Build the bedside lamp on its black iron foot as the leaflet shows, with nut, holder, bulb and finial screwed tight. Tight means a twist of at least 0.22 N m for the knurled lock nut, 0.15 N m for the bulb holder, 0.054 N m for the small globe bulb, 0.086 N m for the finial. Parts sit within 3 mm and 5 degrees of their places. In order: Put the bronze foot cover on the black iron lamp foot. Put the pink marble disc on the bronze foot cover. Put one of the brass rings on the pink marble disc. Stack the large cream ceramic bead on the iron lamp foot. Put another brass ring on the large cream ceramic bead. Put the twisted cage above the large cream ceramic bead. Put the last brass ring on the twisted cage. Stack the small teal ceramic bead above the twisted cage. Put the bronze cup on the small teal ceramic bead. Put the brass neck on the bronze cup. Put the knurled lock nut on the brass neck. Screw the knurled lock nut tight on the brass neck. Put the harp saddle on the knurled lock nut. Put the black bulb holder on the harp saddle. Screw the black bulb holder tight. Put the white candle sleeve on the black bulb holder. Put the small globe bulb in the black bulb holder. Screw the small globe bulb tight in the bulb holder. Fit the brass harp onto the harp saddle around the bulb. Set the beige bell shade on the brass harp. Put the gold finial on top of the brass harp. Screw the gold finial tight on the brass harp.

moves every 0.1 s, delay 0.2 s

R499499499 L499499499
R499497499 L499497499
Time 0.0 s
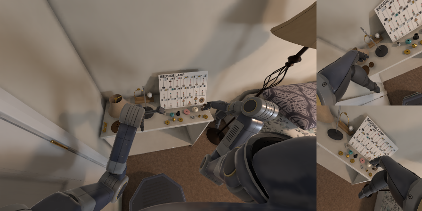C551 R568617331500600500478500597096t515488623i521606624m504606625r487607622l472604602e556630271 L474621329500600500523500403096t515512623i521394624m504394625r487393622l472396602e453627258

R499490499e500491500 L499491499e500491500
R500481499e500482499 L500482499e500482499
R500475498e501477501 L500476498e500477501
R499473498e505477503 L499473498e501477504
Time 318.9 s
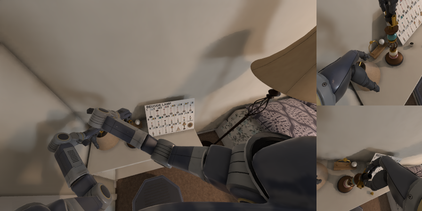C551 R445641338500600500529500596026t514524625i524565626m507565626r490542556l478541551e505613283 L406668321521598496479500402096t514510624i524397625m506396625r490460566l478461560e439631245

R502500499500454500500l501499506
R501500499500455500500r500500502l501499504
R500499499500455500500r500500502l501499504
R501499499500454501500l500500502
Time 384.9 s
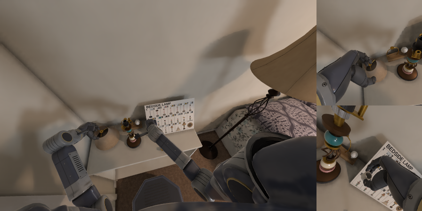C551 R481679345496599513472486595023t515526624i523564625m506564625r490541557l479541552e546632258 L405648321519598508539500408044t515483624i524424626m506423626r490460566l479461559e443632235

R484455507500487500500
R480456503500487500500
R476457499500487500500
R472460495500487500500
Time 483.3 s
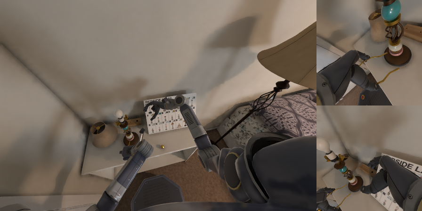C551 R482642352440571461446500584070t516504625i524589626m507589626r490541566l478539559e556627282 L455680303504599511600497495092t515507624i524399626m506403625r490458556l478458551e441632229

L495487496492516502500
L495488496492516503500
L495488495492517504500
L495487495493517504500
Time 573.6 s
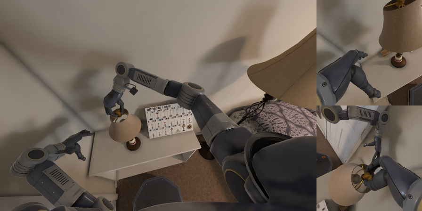C551 R442615336500600500418500443019t514526624i524561626m506561626r490540563l479539557e531574327 L401646302521598503514500401096t515522617i521385620m504383619r488383615l472387596e445632234

R502500498500542500500t502512497r500500497l500500498
R501500498500541500500i499494498l500500498e513505499
R501500499500542501500r500501497l500500498
R501499499500543500500
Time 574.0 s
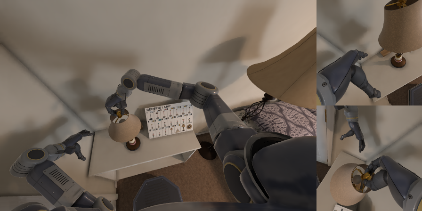C551 R443615336501600500400501504019t515526624i524560625m507561625r491540560l479540554e544575329 L400646302521598503514500401096t515522617i521385620m504383619r488383615l472387596e445632234

R501500499500543500500
R501500499500544500500r499501499l500501499
R501500498500545499500e468496498
R500500499500545499500
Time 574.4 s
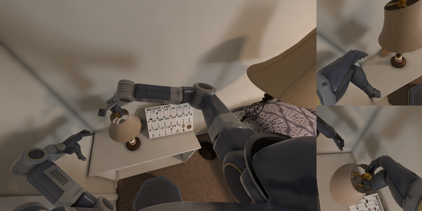C551 R443616336500600500423500564019t515526624i524561625m507561625r491541558l479540552e543576328 L400646302521598503514500401096t515522617i521385620m504383619r488383615l472387596e445632234

R500500499500544499500r500501499l500501499e460490494
R501500498500544499500
R502499498500543499500
R502499498500529499500e472497490
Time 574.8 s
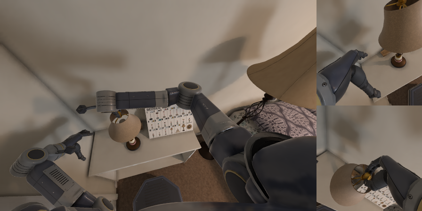C551 R443615336499600500471500596019t515527624i524561625m507561626r490542557l478541552e528573327 L400646302521598503514500401096t515522617i521385620m504383619r488383615l472387596e445632234

R502500498500512499500
hold
hold
hold
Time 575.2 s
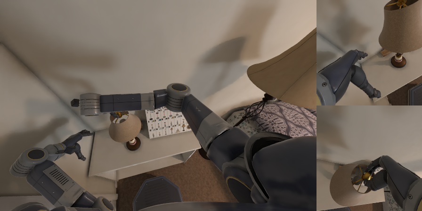C551 R443615336500600500514500599019t515527624i524561626m507561626r490542556l478542551e517572323 L401646302521598503514500401096t515522617i521385620m504383619r488383615l472387596e445632234

hold
R500499498
hold
hold
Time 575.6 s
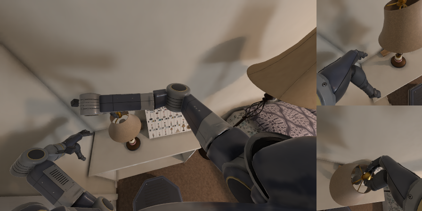C551 R443616336500600500514500599019t515527624i524561626m507561626r490542556l478542551e516572323 L400646302521598503514500401096t515522617i521385620m504383619r488383615l472387596e445632234

hold
Rt502510498i499495499r500501499
Rt501504499i500498499m500498499r500501500
Rt500499500i500501500m500501500r500499500
R501500499500497500500t500498500i500502500m500502500r500499500
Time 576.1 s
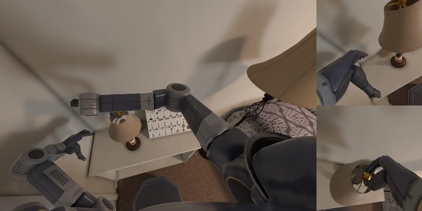C551 R443615336500600500514500599019t515526624i524561626m507561626r490543556l478542551e516572323 L400646302521598503514500401096t515522617i521385620m504383619r488383615l472387596e445632234

R501500499500481500500t500497500i500503500m500503500
R501500499500464500500t500496500i500504500m500504500
R502499499500457500500t500495500i500509500m500510500r500499502l500499503e541500513
R503499499500456501500t500499500r500499506
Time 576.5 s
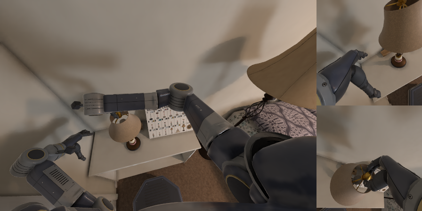C551 R443616336501600500493500600025t515524624i524563626m507564626r490542556l478542551e520573324 L401646302521598503514500401096t515522617i521384620m504383619r488383615l472387596e445632234

R502499499500455501500r500499505l501498506e540501507
R501499498499455500500i500501500m500501500
R500499499499455500500r500501504l500500503
R500499499500456501500l500500502
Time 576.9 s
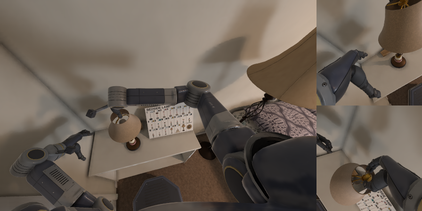C551 R443616335501600500432500573035t515522624i524572626m507573626r490540561l479540556e536573329 L400646302521598503514500401096t515522617i521384620m504383619r488383615l472387596e445632234

R500499499500457501500l500500502e513502500
R501499499499459501500r500500502e503497501
R501498500499459501500
R501499499499458501500r500499501
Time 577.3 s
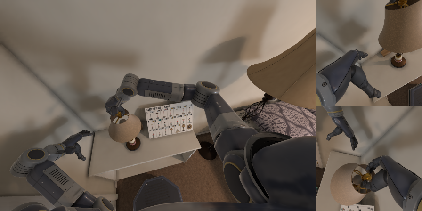C551 R443616335501600501403501524034t515522624i524571626m507572626r490541564l479540558e545574329 L400646302521598503514500401096t515522617i521384620m504383619r488383615l472387596e445632234

R501500498499456500500
R500500499500455500500
R500499499500455501500e458489495
R501499498500456500500
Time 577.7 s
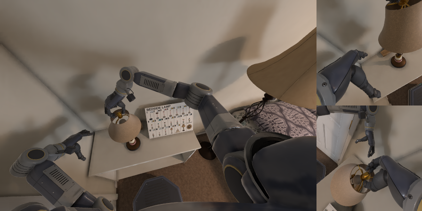C551 R443616335501600500412500453034t515522624i524571626m507572626r490540566l479539559e539576328 L400646302521598503514500401096t515522617i521384620m504383619r488383615l472387596e445632234

R501498498501469500500
R501499498501487500500
hold
R503500500500500500500
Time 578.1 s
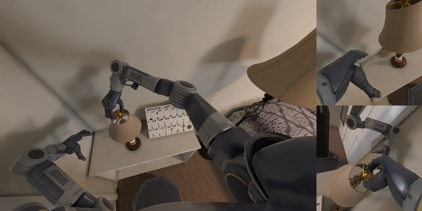C551 R443615335500600500447500415034t515522624i524571626m507572626r490540566l479539559e522571325 L401646302521598503514500401096t515522617i521384620m504383619r488383615l472387596e445632234

hold
hold
R504499497t500501500i500497500m500498500
R507499496t500505500i500494500m500494500
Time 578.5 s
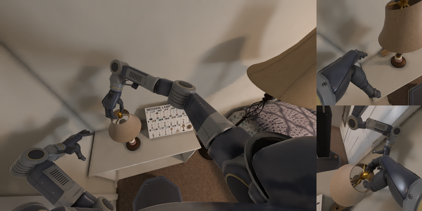C551 R443616335500600500448500415034t515522624i524571626m507572626r490540566l479539559e520571325 L400646302521598503514500401096t515522617i521384620m504383619r488383615l472387596e445632234

R507500497i500494500
Rt500504500i500494500m500494500
Rt500504500i500494500m500494500
R501499499t500504500i500494500m500494500
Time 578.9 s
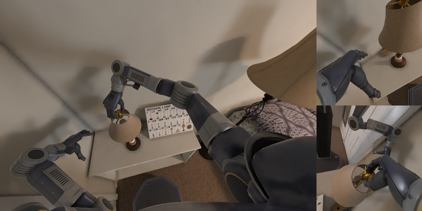C551 R445616334500600500448500415025t515526624i524565626m507567626r490540566l479539559e523572326 L400646302521598503514500401096t515522617i521384620m504383619r488383615l472387596e445632234

Rt500499500i499497499m500499499
Rt501505499i499497499m500498499
Rt501510497i499496498m499496497r500500497l500500498
R502499499500503500500t501511497l501500497
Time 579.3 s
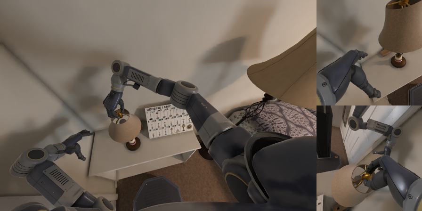C551 R445615334500600500448500415021t515526625i524561626m507563626r490540566l479539559e523572326 L400646302521598503514500401096t515522617i521384620m504383619r488383615l472387596e445632234

R500499500500518500500t501508498m500496499e520504504
R499499500501535500500r500500497l501501498
R500499500500543500500m500496499l500500498
R500499500500544501500t501509498r500500497l500500498e537507504
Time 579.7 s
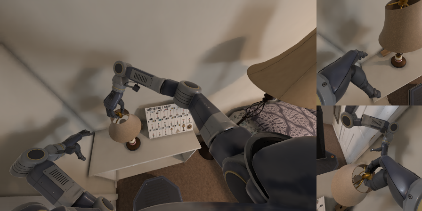C551 R444616335501600500433501426019t515528624i524561625m506563625r490540563l479540556e527572327 L401646302521598503514500401096t515522617i521384619m504383619r488383615l472387596e445632234

R499499500500544501500t501510498i499495499m499495498r500500497l500500498
R499499500500544500500t501511498l500501498 Li500498498
R499500499500543500500t501512497i499494498m500494498r499501497l500501498e513497501
R500500499500542500500l500501498e505500500
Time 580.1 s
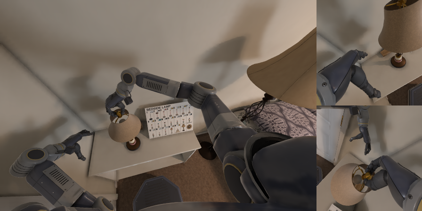C551 R443615335500600500401500484019t515528624i524561625m506563625r491540559l479540554e542575329 L400646302521598503514500401096t515522617i521384619m504383619r488383615l472387596e445632234

R501500499500543500500
R501500499500544500500
R500499499501544500500r500501499l500501499
R500499499501544500500
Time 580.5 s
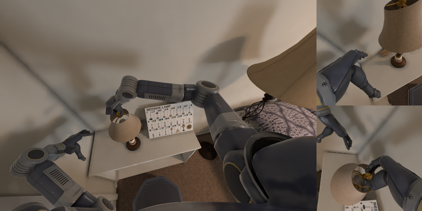C551 R443616335500600500412501547019t514528624i524561625m506563625r490541557l478541552e545574329 L400646302521598503514500401096t515522617i521385620m504383619r488383615l472387596e445632234

R501499499500544500500e465496496
R501500499500544499500
R501500499500544499500e457491491
R502499499500543499500
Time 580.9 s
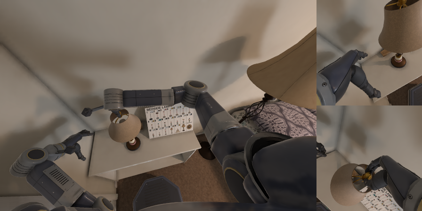C551 R443616336499600500459500591019t514528624i524561625m506563626r490542556l478542551e534573328 L400646302521598503514500401096t515522617i521385620m504383619r488383615l472387596e445632234

R502499499500528499500
R502499498500510499500
hold
hold
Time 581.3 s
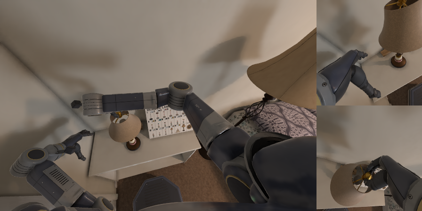C551 R443616336499600500506500600019t514528624i524561625m506563626r490542556l478542551e519571324 L401646302521598503514500401096t515522617i521385620m504383619r488383615l472387596e445632234

hold
hold
hold
R501498499
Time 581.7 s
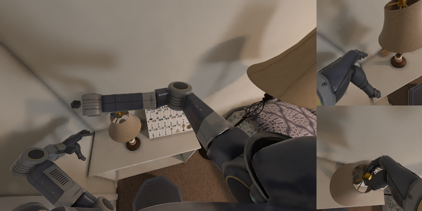C551 R443616336500600500507500600019t514528624i524561625m506563626r490542556l478542551e518571324 L400646302521598503514500401096t515522617i521385620m504383619r488383615l472387596e445632234

hold
hold
Rt502510498i499495499m500495498r500501500
Rt501504499i500498499m500498499
Rt500499500i500501500m500501500r500499500
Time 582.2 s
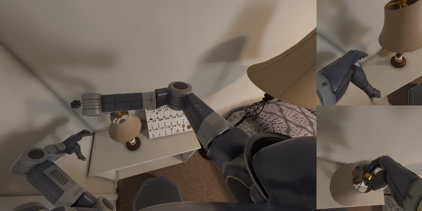C551 R443615336500600500507500600019t514528624i524561625m506563626r490542556l478542551e518571324 L401646302521598503514500401096t515522617i521385620m504383619r488383615l472387596e445632234

R501499499500497500500t500498500i500502500m500502500r500499500
R501499499500481500500t500497500i500503500m500503500e517497507
R502499499500464500500t500496500i500504500m500504500
R502500499500456500500t500495500i500508500m500507500r500499502l500499501e542500512
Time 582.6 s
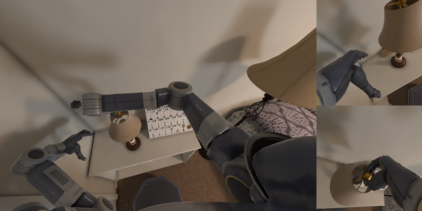C551 R443615336500600500501500600023t514526624i525563625m507565626r490541556l478542551e518571324 L401646302521598503514500401096t515522617i521385620m504383619r488383615l472387596e445632234

R502500499499454501500t500497500r500499506l501498505
R502499499499454501500i499504500m500503500r500499505l500498504e541502506
R501499498500455501500l501498506
R500499498500456501500r500500502
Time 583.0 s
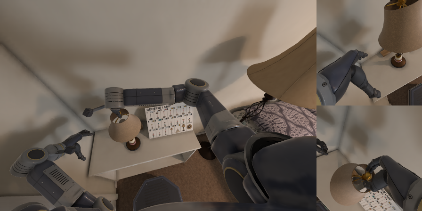C551 R443615336501600500440501580034t514522624i524570625m507572626r490540560l478540554e534571329 L400646302521598503514500401096t515522617i521385620m504383619r488383615l472387596e445632234

R500500499499457500500r500500502l501499504e517499501
R500500499499458500500r500500502
R501499499500459501500t501501500r500500502
R501499499499457501500r500500502
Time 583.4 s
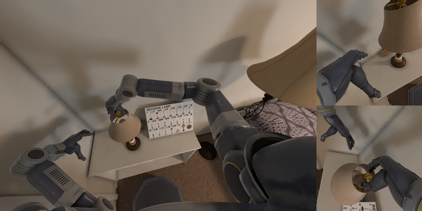C551 R443615336501600500403501526035t514522624i524571625m507572626r490540563l479539559e545571330 L400646302521598503514500401096t515522617i521385620m504383619r488383615l472387596e445632234

R501500499499455500500r500500502e477506497
R500499498500454501500
R500499498500454501500
R501500498500454500500e453487493
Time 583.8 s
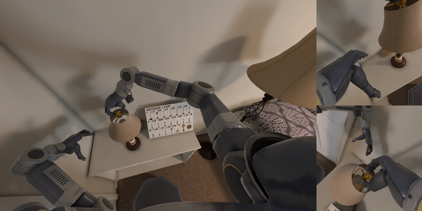C551 R443615335501600500408501461034t515522624i524571625m507572626r490540565l479539560e541574329 L400646302521598503514500401096t515522617i521385620m504383619r488383615l472387596e445632234

R501500499501454500500
R501499499501466500500e457481488
R501498498500485500500
Li501497497
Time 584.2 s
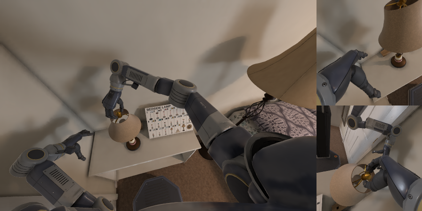C551 R443615335500600500453500412034t515522624i524571625m507572626r490540566l479539560e521570325 L401646302521598503514500401096t515522617i521385620m504383619r488383615l472387596e445632234

Li501497497
Li501497497
Li500496497
R501500499t500505500i500495500m500494499 Li500496497
